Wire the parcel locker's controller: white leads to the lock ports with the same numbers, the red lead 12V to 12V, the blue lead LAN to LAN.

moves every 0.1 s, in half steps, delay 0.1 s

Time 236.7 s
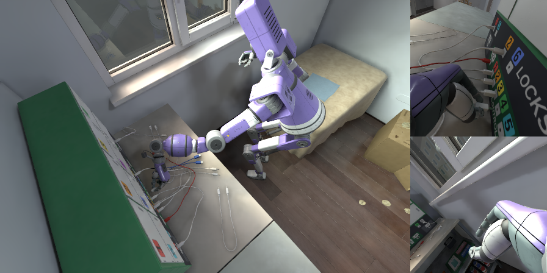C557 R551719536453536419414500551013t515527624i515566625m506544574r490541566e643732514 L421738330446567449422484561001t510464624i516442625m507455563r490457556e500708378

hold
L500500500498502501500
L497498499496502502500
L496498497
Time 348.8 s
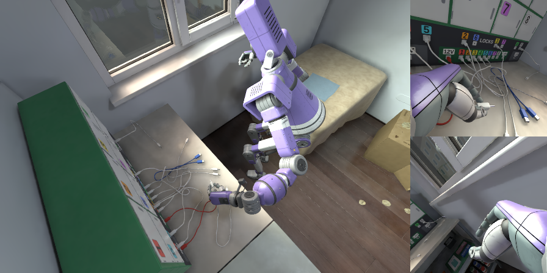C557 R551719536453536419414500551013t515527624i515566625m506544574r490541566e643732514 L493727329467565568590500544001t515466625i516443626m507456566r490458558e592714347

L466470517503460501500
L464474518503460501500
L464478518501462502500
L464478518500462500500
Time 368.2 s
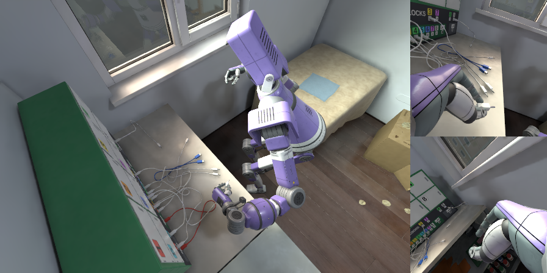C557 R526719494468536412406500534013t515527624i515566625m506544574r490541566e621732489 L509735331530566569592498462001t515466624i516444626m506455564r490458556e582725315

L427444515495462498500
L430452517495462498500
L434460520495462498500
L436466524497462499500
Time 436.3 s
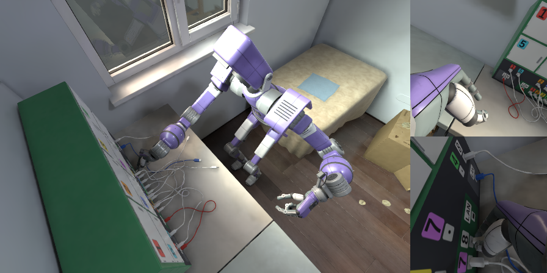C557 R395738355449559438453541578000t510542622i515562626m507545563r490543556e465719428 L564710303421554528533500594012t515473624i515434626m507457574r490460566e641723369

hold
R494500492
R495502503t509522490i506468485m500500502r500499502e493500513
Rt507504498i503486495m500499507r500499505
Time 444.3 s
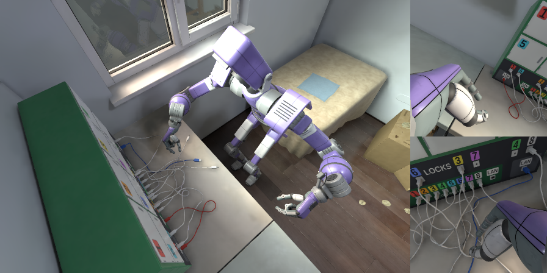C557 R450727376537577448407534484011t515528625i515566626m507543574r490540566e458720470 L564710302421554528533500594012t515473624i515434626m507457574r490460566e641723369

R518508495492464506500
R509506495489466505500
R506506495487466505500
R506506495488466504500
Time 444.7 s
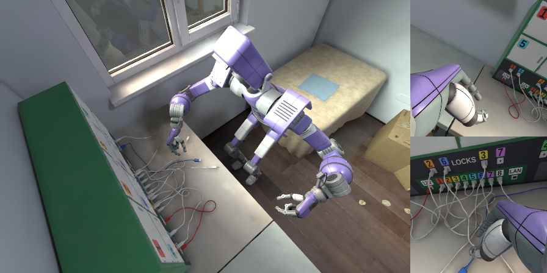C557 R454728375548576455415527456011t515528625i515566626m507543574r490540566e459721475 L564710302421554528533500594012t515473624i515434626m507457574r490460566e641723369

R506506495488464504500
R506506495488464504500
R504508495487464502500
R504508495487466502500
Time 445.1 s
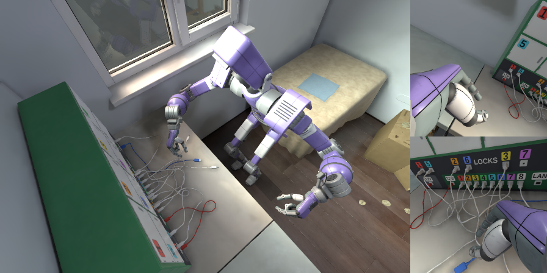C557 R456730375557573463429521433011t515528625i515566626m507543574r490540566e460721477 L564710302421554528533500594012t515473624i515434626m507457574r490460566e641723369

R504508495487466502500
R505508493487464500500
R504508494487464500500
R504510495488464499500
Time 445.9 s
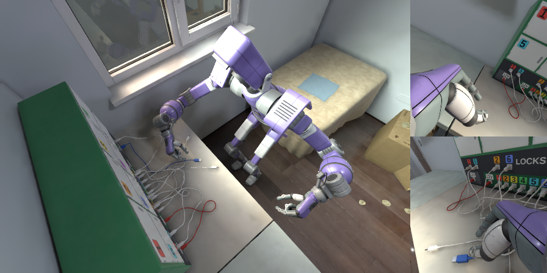C557 R459733373572567484473507404011t515528625i515566626m507543574r490540566e460723468 L564710302421554528533500594012t515473624i515434626m507457574r490460566e641723369

R503512496489468496500
R503514496491470496500
R503516496494478496500
R501520497497488499500
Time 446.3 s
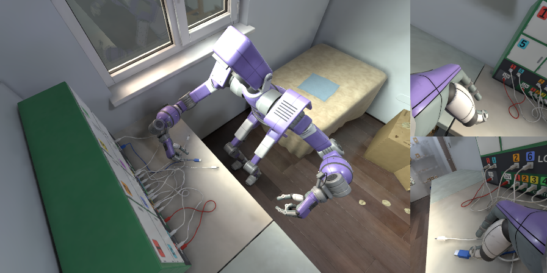C557 R459736373577564495493500400011t515528625i515566626m507543574r490540566e460723461 L564710302421554528533500594012t515473624i515434626m507457574r490460566e641723369

R500516500498496501500
R500508500
R500502500500500500500
hold
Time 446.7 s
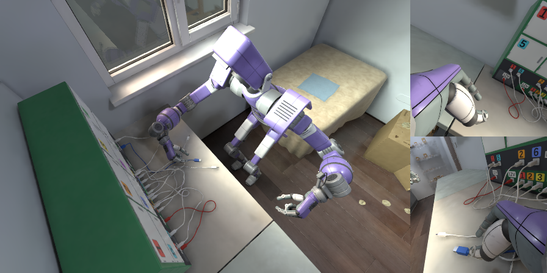C557 R459738373577564496495500400011t515528625i515566626m507543574r490540566e460724460 L564710302421554528533500594012t515473624i515434626m507457574r490460566e641723369

hold
R509502500
R521506501500502500500
R534514501500506500500
R539518502500506500500
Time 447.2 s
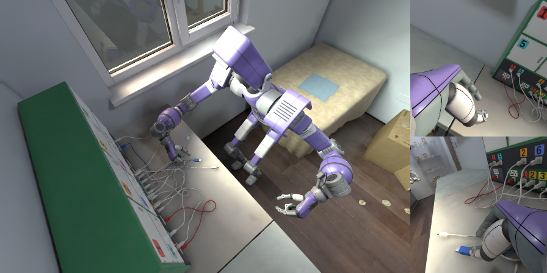C557 R463740373576564495493500400011t515528625i515566626m507543574r490540566e462726462 L564710302421554528533500594012t515473624i515434626m507457574r490460566e641723369

R537522502502504499500
R530524501502504499500
R519524502
R510520502
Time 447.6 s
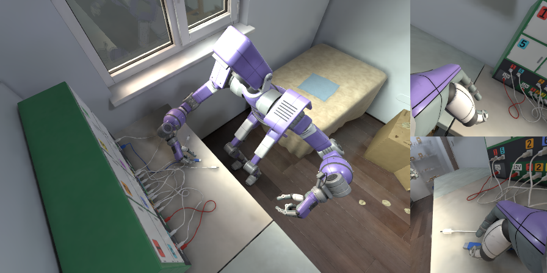C557 R470745373576564493491501400011t515528625i515566626m507543574r490540566e465729466 L564710302421554528533500594012t515473624i515434626m507457574r490460566e641723369

R504516500
R502514499
hold
hold
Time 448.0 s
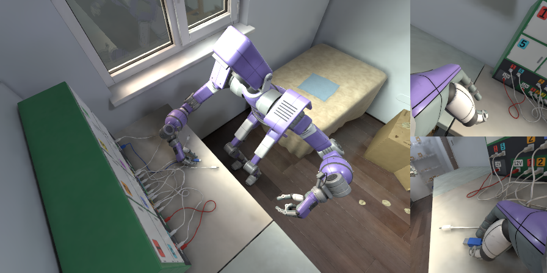C557 R470747373576564493491501400011t515528625i515566626m507543574r490540566e466730466 L564710302421554528533500594012t515473624i515434626m507457574r490460566e641723369

R500502500t500499499
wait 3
Rt500504500i501495500
hold
Ri500494500
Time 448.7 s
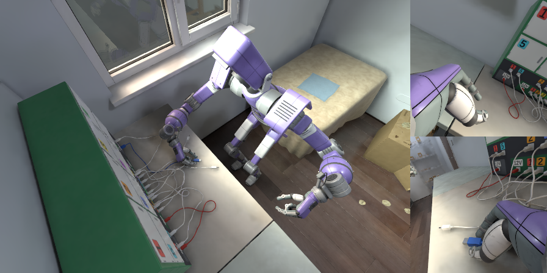C557 R470748373576564493491501400009t515529624i516563626m507543574r490540566e466730466 L564710302421554528533500594012t515473624i515434626m507457574r490460566e641723369

Rt499503500i500495500
Rt499503500i500495500
Rt499501500i500497500
Rt500505499i501493498m500500499
Rt500511497i502487496m500500497r500500497
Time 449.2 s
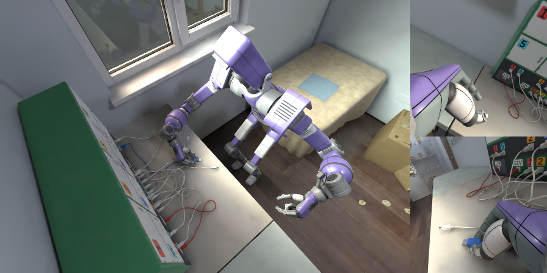C557 R470747373576564493491501400005t515531625i516559626m507543574r490540566e466730466 L564710302421554528533500594012t515473624i515434626m507457574r490460566e641723369

Rt500509498i502490497
Rt500508498i501492497m500500497r500500497
Rm500500497r500500497
Rm500500497
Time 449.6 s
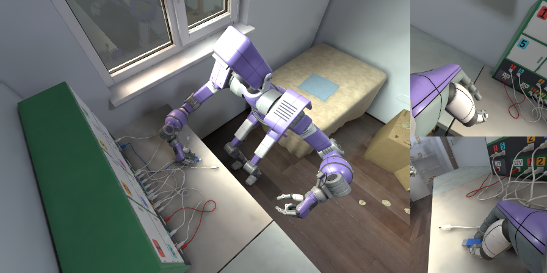C557 R470747373576564493491501400004t516532625i516557626m507544571r490540563e466730466 L564710302421554528533500594012t515473624i515434626m507457574r490460566e641723369

Ri501492498m500500497r500500497
hold
Rm500500497r500501498
R498494501
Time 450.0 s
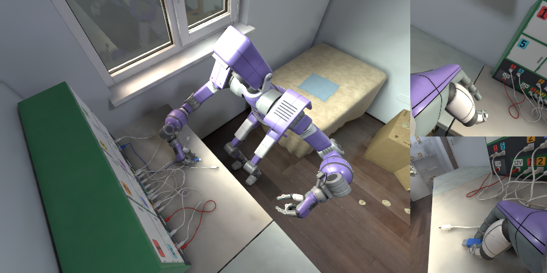C557 R470747373576564493491501400004t516532625i516557626m507544568r490540559e466730466 L564710302421554528533500594012t515473624i515434626m507457574r490460566e641723369

R498482501500502500500
R496474502503508501500
R494476505505516502500
R491480509510524502500e492486533
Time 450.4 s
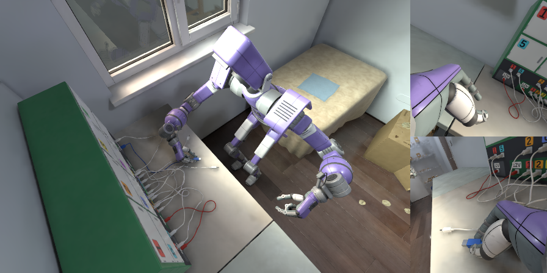C557 R470744373576565491487502401004t515532625i516557626m507544566r490541559e465729468 L564710302421554528533500594012t515473624i515434626m507457574r490460566e641723369

R489484510513530500500
R488486511515534499500
R488488511515536499500
R488490513517536498500
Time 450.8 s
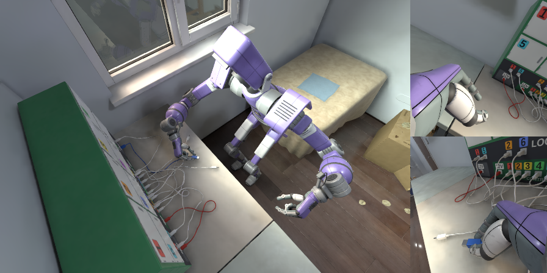C557 R467741375572566481465511407004t515532624i516557626m507544566r490541559e464726476 L564710302421554528533500594012t515473624i515434626m507457574r490460566e641723369

R488492513516536496500
R488494511513536495500m500501499r500501499
R488494511513536495500
R488494511515534495500
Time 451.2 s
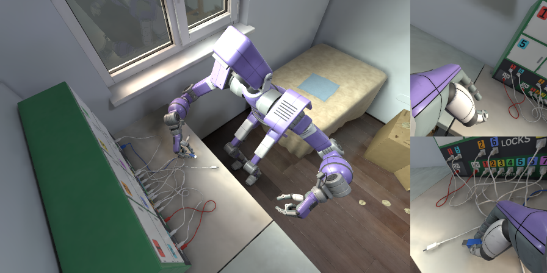C557 R465739377568567471445521419004t515532624i516557626m507544566r490541558e464724480 L564710302421554528533500594012t515473624i515434626m507457574r490460566e641723369

R489496510514534493500
R489496510514534493500
R489498510513534491500
R489496510513536491500
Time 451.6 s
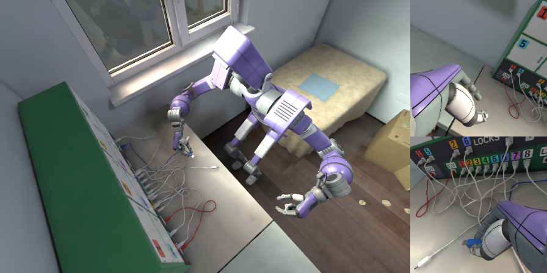C557 R462738379563568461428531438004t515532624i516557626m507545565r490542558e464723483 L564710302421554528533500594012t515473624i515434626m507457574r490460566e641723369

R489498510513536491500
R489496510511536490500
R489498510510536488500
R489498510512534487500
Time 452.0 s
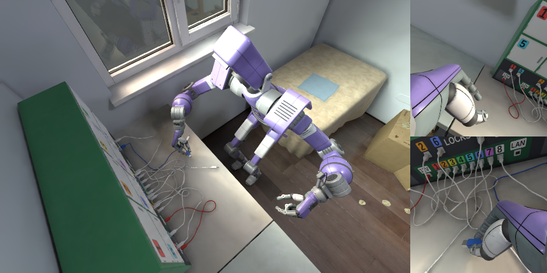C557 R459737380556567452417541462004t515532624i516557626m507545565r490542558e464723483 L564710302421554528533500594012t515473624i515434626m507457574r490460566e641723369

R487498509512534487500
R487496509509534487500
R487496509507536487500
R487496509507536487500
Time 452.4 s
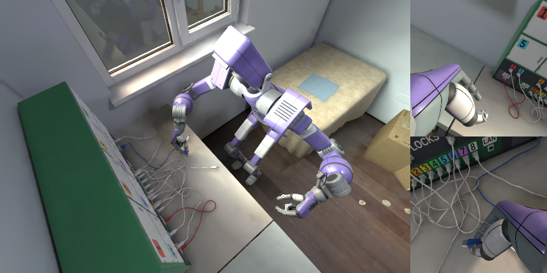C557 R456737382549566443415551487004t515532624i516557626m507545565r490542558e464724481 L564710302421554528533500594012t515473624i515434626m507457574r490460566e641723369

R485498510506536486500
R482498509505534484500
R480498510503534485500
R464494514503534492500
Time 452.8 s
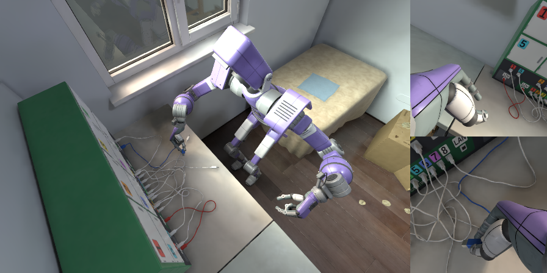C557 R452736384538564433422561514004t515532624i516557626m507545565r490542558e464726478 L564710302421554528533500594012t515473624i515434626m507457574r490460566e641723369

R441490516502530504500
R423484517499528516500
R420486514501526524500
R425488507500528527500t501509498i502491497
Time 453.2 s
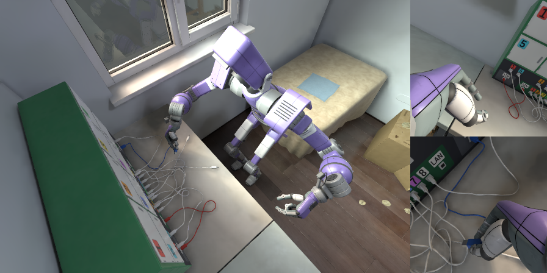C557 R438734387520565427424557531004t515532624i516557626m507545565r490542558e463724479 L564710302421554528533500594012t515473624i515434626m507457574r490460566e641723369

R431488501503528528500t501510497i502489496
R435488500503528528500t501509498i502491497
R437488496506528529500t501510497i501490496m500500499r500501499
R442490491507528528500t501512497i501488496e487494466
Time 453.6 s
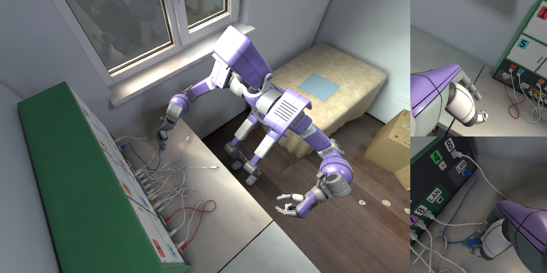C557 R423731387492568427422541547004t515532625i516557626m507545565r490542558e461723474 L564710302421554528533500594012t515473624i515434626m507457574r490460566e641723369

R444488486507528528500t501510497i501490496m500500498r500501499e485492458
R443490480508526525500t501512497i502488496r500500499
R444492470510526524500t501510498i502489497
R443500462513528525500t501509498i502491497
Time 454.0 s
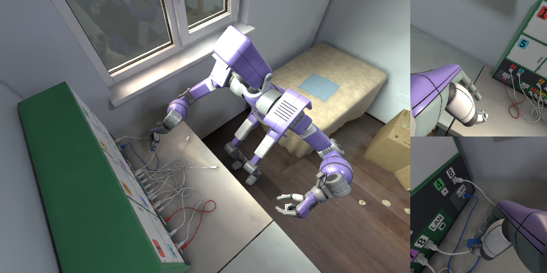C557 R409729384465568435427524564004t515532625i516557626m507545563r490543556e458722464 L564710302421554528533500594012t515473624i515434626m507457574r490460566e641723369

R444514457513530525500t501510497i502489496
R446530456514526522500t501512497i502488496e502492420
R452542459512520519500t501514496i502486495e506492428
R460542466509516513500t501515496i502485495e509494442
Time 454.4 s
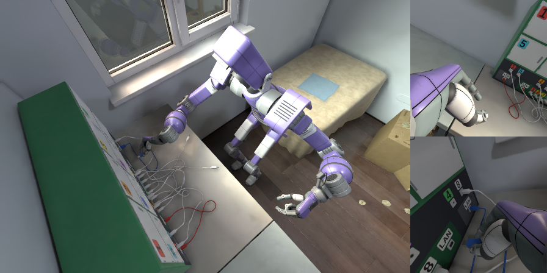C557 R398732377445566449437507578004t515532625i516557626m507545563r490543556e458721450 L564710302421554528533500594012t515473624i515434626m507457574r490460566e641723369

R474536475t501516495i502483494
R484524486501504502500
R494512496t502515496i503485495
Rt501510497i502489496
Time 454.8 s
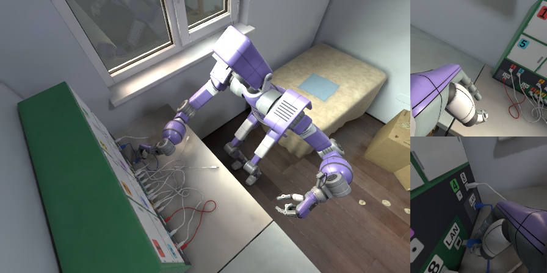C557 R391739372437564457443500582003t515532625i516557626m507545563r490543556e460720441 L564710302421554528533500594012t515473624i515434626m507457574r490460566e641723369

Rt501509498i501491497m500500501
R500500500i501490497r500500501
R497500499498502496500m500500502
R494498496493510490500r500499501
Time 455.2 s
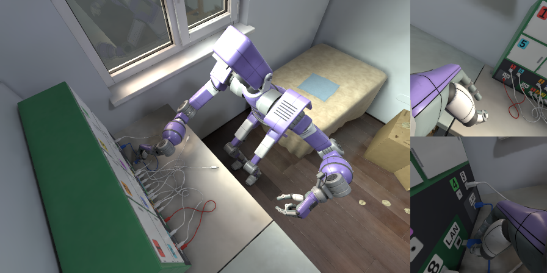C557 R391739371437564457443500582004t515532625i516557626m507545563r490543556e460720441 L564710302421554528533500594012t515473624i515434626m507457574r490460566e641723369

R493498495493512490500
R493498495
R494500496499502498500
R495500496
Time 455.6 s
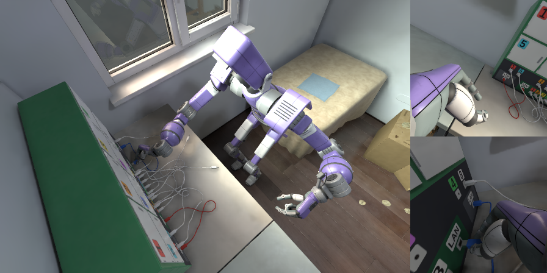C557 R390739371438566458448506586004t515532625i516557627m507545565r490542557e460719437 L564710302421554528533500594012t515473624i515434626m507457574r490460566e641723369

R495500496
R495500496
R496500497
R496500497
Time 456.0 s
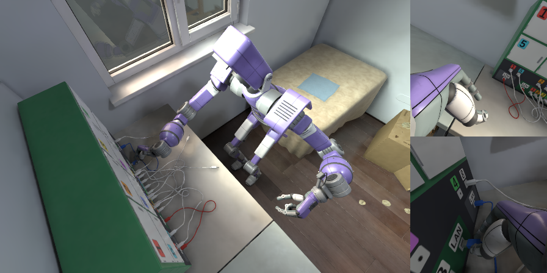C557 R389739370438566458449506586004t515532625i516557627m507545565r490542557e460718436 L564710302421554528533500594012t515473624i515434626m507457574r490460566e641723369

R496500497
R496500497
Rt501511497i501488496
Rt502513496i502487495m500500499r500501500
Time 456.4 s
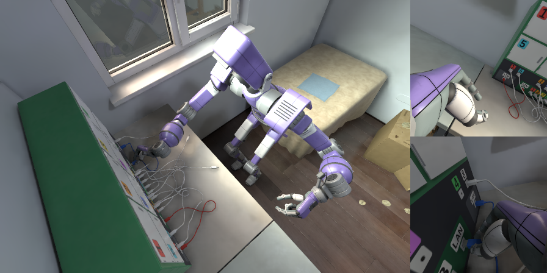C557 R388739370438566458449506586004t514532625i516557626m507545565r490542557e460718435 L564710302421554528533500594012t515473624i515434626m507457574r490460566e641723369

Rt502514496i502485495r500501499
R498502496t503522493i504478491
R497502495t505532486i507468484
R494502492t505536484i507465481
R494502492m500500499
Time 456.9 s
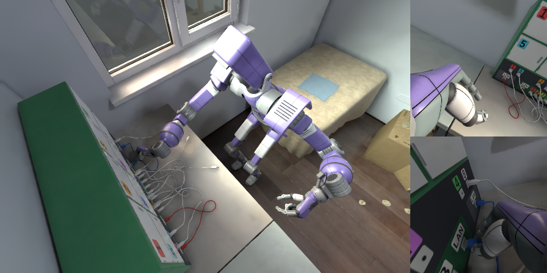C557 R388739369438566458449506586002t513534624i516557626m507545564r490543556e460717435 L564710302421554528533500594012t515473624i515434626m507457574r490460566e641723369

R493500490i507464480
R495500489
R494500488
R494502488
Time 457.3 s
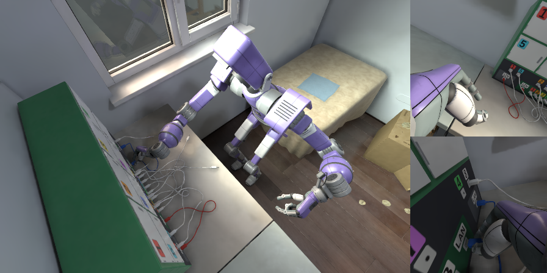C557 R387739368438566459449506586002t512534624i516557626m507545563r490543556e460717433 L564710302421554528533500594012t515473624i515434626m507457574r490460566e641723369

R493502486
R490502485
R490502485
hold
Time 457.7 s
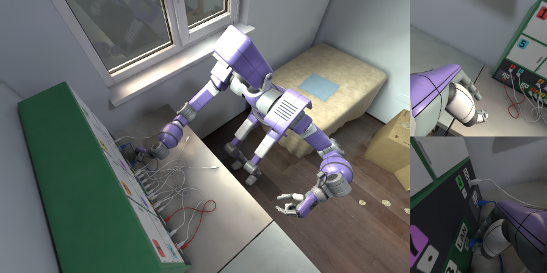C557 R387739368438567459450506586001t511535624i516558627m507545563r490543556e460716432 L564710303421554528533500594012t515473624i515434626m507457574r490460566e641723369

hold
hold
hold
R496502493t507531487i506466483
R497502499t505516494i503482492m500499504r500498504
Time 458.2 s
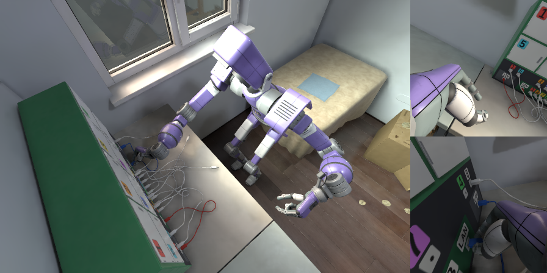C557 R386739368438567459450506586001t511535624i516558627m507545563r490543556e460716432 L564710302421554528533500594012t515473624i515434626m507457574r490460566e641723369

R498502501t504499499i500501498m500497506r500499506
Rt503493500i499508499m499499506r500498509
Rt503493500i499509499r500499508
Rt503493501i499508500m500500502r500499506
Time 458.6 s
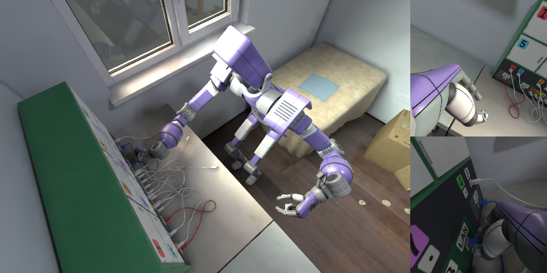C557 R386739368438566458449506586007t514531624i516562625m506543569r490541564e460716433 L564710302421554528533500594012t515473624i515434626m507457574r490460566e641723369

Rt501498500i500503500m500500502r500500504
Ri500499500m500500502r500500502
Rm500500502
Rm500500502r500500499
R501500502500498500500m500500502
